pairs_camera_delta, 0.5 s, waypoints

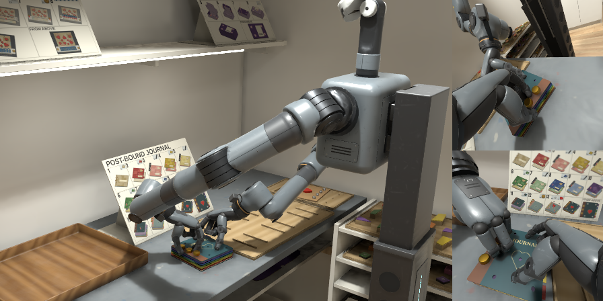R -57 290 1763, -39 91 -13, -66 -18 73, 55, tips 20 -3 123, 28 94 125, 6 44 74, -13 41 65. L -116 304 1702, 3 96 28, -93 13 -33, 29, tips 17 -22 123, 25 -66 123, 6 -69 123, -13 -40 65. Base. Camera 806, 3 -96 -27

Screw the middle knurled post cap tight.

R: position x=+0 y=+7 z=+4 rotation rx=+0.4 ry=+0.2 rz=-0.4 grip=-3 thumb thumb_x=-3 thumb_y=+2 thumb_z=+0 index index_x=+0 index_y=-2 index_z=+0 middle middle_x=+0 middle_y=+0 middle_z=+0 ring ring_x=+0 ring_y=+0 ring_z=+0 | L: position x=+3 y=+10 z=+2 rotation rx=+0.7 ry=-45.4 rz=-12.6 grip=+7 thumb thumb_x=+0 thumb_y=-2 thumb_z=+0 index index_x=+1 index_y=-13 index_z=+3 middle middle_x=+0 middle_y=-5 middle_z=+4 ring ring_x=+0 ring_y=+0 ring_z=+0 | base forward=+0 left=+0 turn_left=+0.1
